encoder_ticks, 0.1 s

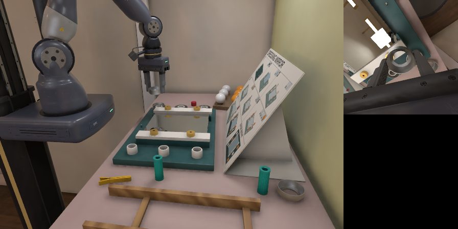R joints -33 24 115 1 40 -37, 328 175 136, 0 1 -100, -94 35 0, 54. Torso joints 535. Base. Camera 558 -658 375, -19 91 -37, 98 18 -5
1675,2325,3358,2056,2504,1623,54,535,0,0,2048

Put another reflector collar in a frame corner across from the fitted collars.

1791,2286,3422,2050,2481,1512,50,535,0,0,2048
